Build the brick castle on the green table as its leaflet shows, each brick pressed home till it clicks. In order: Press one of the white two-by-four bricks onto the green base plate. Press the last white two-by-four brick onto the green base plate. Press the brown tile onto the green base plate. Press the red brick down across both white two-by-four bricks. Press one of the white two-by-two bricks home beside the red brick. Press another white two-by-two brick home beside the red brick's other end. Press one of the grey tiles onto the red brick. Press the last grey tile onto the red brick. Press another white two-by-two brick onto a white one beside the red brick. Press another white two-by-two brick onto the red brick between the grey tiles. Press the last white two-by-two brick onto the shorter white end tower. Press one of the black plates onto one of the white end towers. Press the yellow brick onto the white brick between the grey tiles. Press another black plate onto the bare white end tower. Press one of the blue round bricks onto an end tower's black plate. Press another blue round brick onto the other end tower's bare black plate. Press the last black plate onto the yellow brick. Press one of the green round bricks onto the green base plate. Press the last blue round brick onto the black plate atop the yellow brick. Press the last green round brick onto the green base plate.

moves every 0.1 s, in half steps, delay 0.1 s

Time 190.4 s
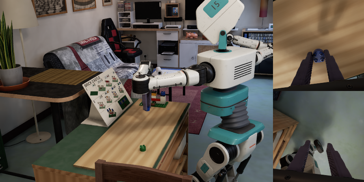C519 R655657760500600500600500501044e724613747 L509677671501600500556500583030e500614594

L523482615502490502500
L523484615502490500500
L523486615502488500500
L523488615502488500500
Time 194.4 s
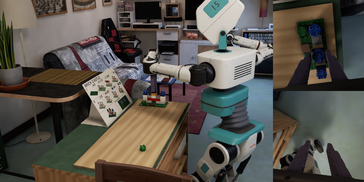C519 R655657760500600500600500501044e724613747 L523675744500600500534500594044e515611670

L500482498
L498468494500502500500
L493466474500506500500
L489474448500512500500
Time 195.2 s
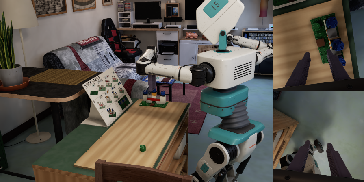C519 R655657760500600500600500501044e724613747 L519667727499600501547500588044e504608653

L473510379498528498500
L471514379498528498500
L471518379498530500500
L471520379498530500500
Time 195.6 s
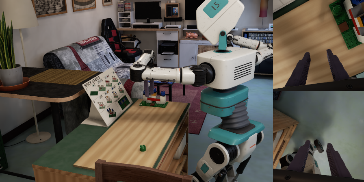C519 R655657760500600500600500501044e724613747 L512669701500600501565499576044e496610627

L471522379496528498500
L471526379496528498500
L471528379498530500500
L471528379498530500500
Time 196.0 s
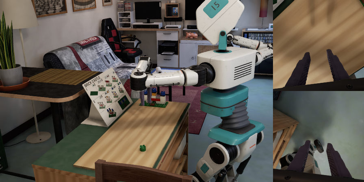C519 R655657760500600500600500501044e724613747 L506674674500600501580500560044e498613599

L471526379498528500500
L471528381498528500500
L473528381498528500500
L473526381498528498500e580496408
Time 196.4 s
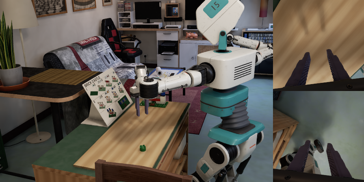C519 R655657760500600500600500501044e724613747 L500680647499600500591500541044e511613573

L471522381500530500500e582496424
L471520383500528500500e582496434
L475518393498526500500
L480516411498522500500
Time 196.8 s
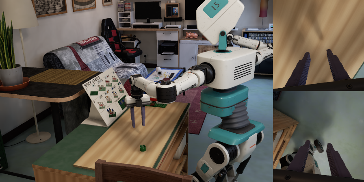C519 R655657760500600500600500501044e724613747 L493685621500600501598500521044e529612555

L486510442498514500500
L491506472
L496502490498502500500
hold
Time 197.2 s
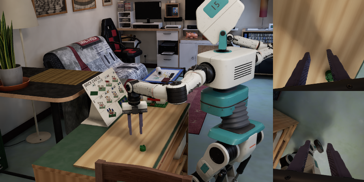C519 R655657760500600500600500501044e724613747 L490687607500600500600500509044e538611550

hold
hold
B500500505
B500500520
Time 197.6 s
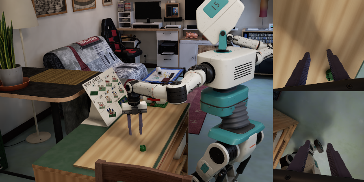C519 R654657760500600500600500501044e724613747 L490687607500600500600500509044e537610550

L500500498 B500500537
R498500500 B500500548
B500500548
B500500537
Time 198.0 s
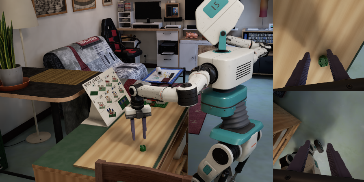C519 R641657763500600500599500512044e714613756 L496687591500600500598500521044e548610541

B500500518
R502500500 L500500502
hold
hold
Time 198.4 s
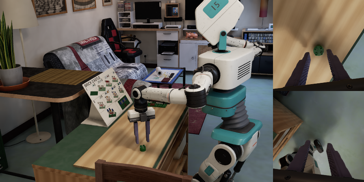C519 R635657763500600500598500517044e706613762 L499687584500600500597500525044e555610536

hold
L500506500
L500514500
L500514500
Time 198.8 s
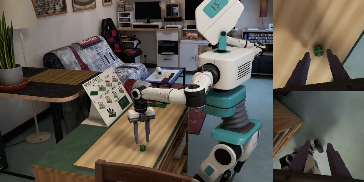C519 R636657763500600500599500517044e707613761 L499688585500600500597500525044e555610536

L500512500
hold
hold
hold
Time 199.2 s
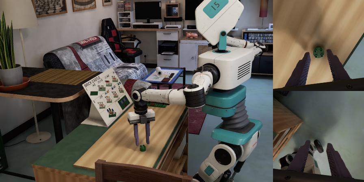C519 R635657763500600500599500517044e707613761 L499691585500600500597500525044e554610536

L500508500500502500500
L500518500
L500526498
L502530498
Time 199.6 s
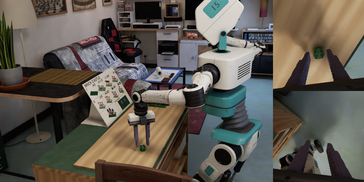C519 R635657763500600500599500517044e707613761 L499693585500600500597500524044e554610537

L500522500
L500512500
hold
hold
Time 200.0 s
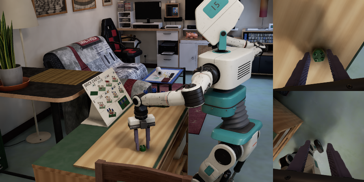C519 R635657763500600500599500517044e707613761 L499697584501600500597500525044e553610537

hold
L500500502500500500460
L500500502500500500460
L500500500500500500460
L500500500500500500464
hold
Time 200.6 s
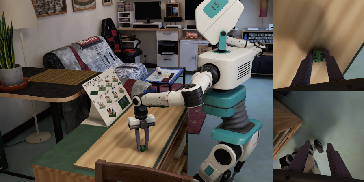C519 R635657763500600500599500517044e707613761 L499697585500600500597500525031e553610537

hold
L500494500
L500486500
L500478500
L500474502
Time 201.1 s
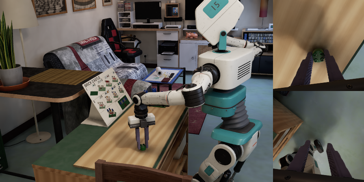C519 R635657763500600500599500517044e707613761 L499695585500600500597500525030e553610537

L504472516500502500500e502508498
L509476540500504500500
L516480568500508500500
L522482593500512498500
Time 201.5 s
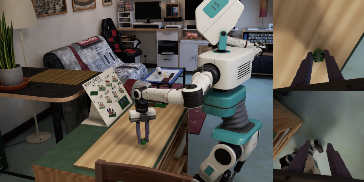C519 R636657763500600500598500517044e707613761 L500689591500600500597500522030e553611537

L527484611500514498500
L529488619500514500500
L529490621502514500500
L529492619502514500500
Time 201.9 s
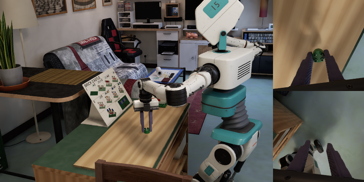C519 R635657763500600500599500517044e707613761 L506686615500600499599500512030e536612545

L529494619502514500500
L529498619502514498500
L529498621502514498500e419504610
L529500621502514500500
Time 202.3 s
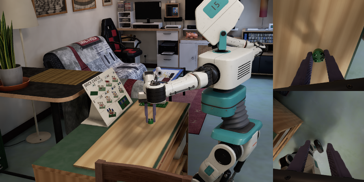C519 R635657763500600500599500517044e707613761 L513685642501600499600499501030e516615564

L527500619502514502500
L529504619502514500500
L529504621502514500500
L529506621502514500500
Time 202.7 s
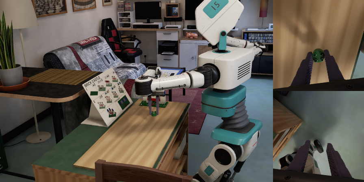C519 R635657763500600500599500517044e707613761 L519686668501600499600499491030e503616592

L529506619502514500500
L529508619502514500500e507504622
L529508621504516500500e517502616
L527510621504516500500e527506611
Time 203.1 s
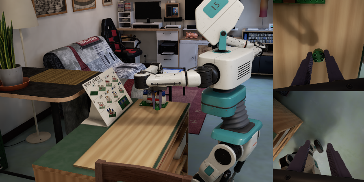C519 R635657763500600500599500517044e707613761 L526687695501600498598499480030e502617621

L527512617502514502500e537508609
L527512613502512502500e545504603
L523510595502512500500
L514510568504508500500
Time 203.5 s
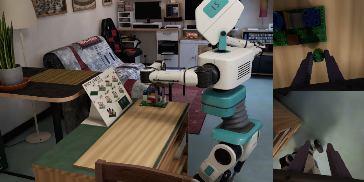C519 R636657763500600500599500517044e707613761 L532689720501600498595499470030e510618646

L505514538504504502500
L498514516
L498512504
L500510500
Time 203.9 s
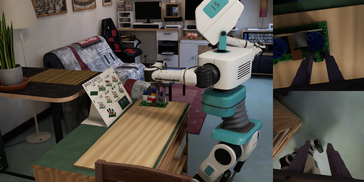C519 R635657763500600500598500517044e707613761 L534692727500600500595500467030e515619655

hold
L498502498
hold
hold
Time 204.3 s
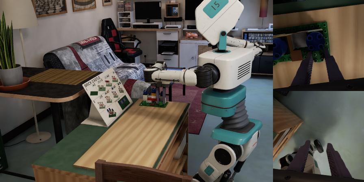C519 R635657763500600500598500517044e707613761 L534693727500600500595500467030e515620655

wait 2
L502502502500502500500
L504504502
L504506500500502500500
L502506500
L500508500
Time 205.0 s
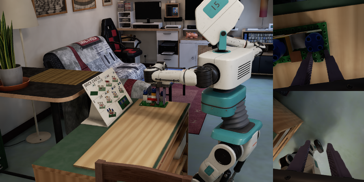C519 R636657763500600500599500517044e707613761 L534694727500600500594500466030e516621655

L500508500
L500510500
L500516500
L500520500
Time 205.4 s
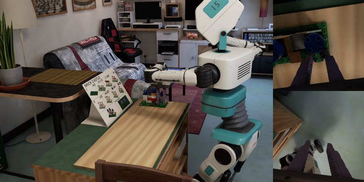C519 R636657763500600500599500517044e707613761 L534695727500600500594500466030e516621655

L500520500
hold
hold
L500510500
L500504500
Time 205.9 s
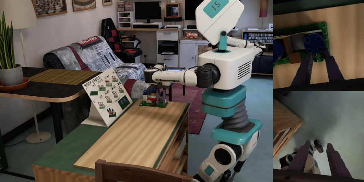C519 R636657763500600500598500517044e707613761 L534696727500600500594500466030e516622655

L500502500
hold
hold
L500502500500500498520
hold
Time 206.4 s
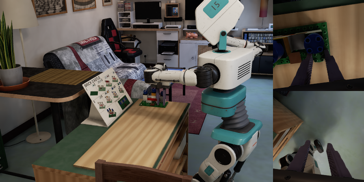C519 R636657763500600500599500517044e707613761 L534696727500600500594500466030e516621655

hold
hold
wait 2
L500492500
L500476500
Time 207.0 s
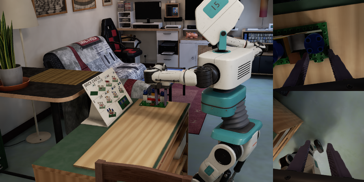C519 R635657763500600500599500517044e707613761 L534696727501600500594499466050e516622655

L500458500
L500446498
L504436490
L509426476
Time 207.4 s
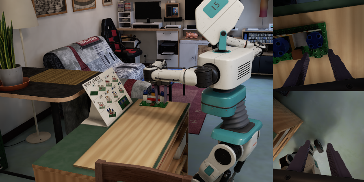C519 R635657763500600500598500517044e707613761 L534688727501600500594499466050e515618654

L517422454
L526422429
L532424413
L536426405
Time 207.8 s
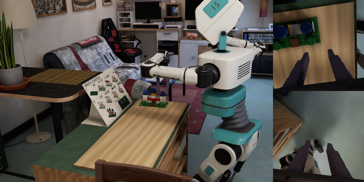C519 R635657763500600500598500517044e707613761 L538671717500600501594500466050e510609647

L534432411
L528442425
L519456447
L511470472
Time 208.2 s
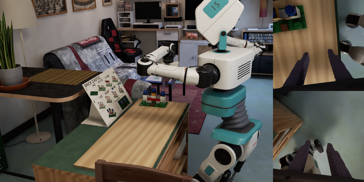C519 R636657763500600500598500517044e707613761 L545656699500600501594500466050e506602635

L506484488
L502494496
L500498500498500500500
hold
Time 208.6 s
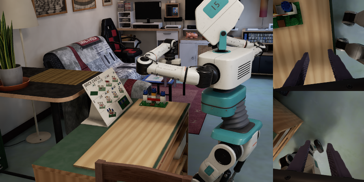C519 R636657763500600500599500517044e707613761 L546651695501600500594500466050e505600633

hold
hold
hold
hold
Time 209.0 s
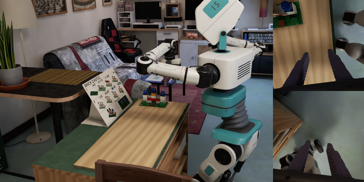C519 R635657763500600500599500517044e707613761 L546651695500600500594499466050e506600634

hold
hold
hold
hold
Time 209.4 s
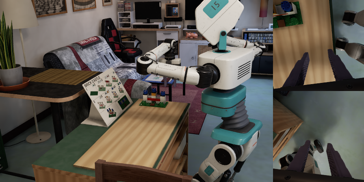C519 R635657763500600500598500517044e707613761 L546651695500600500594499466050e506600634

hold
hold
hold
hold
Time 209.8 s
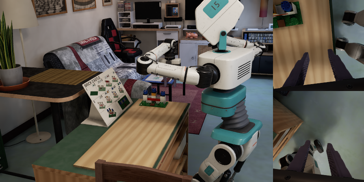C519 R635657763500600500598500517044e707613761 L546651695500600500594499466050e506600634

done
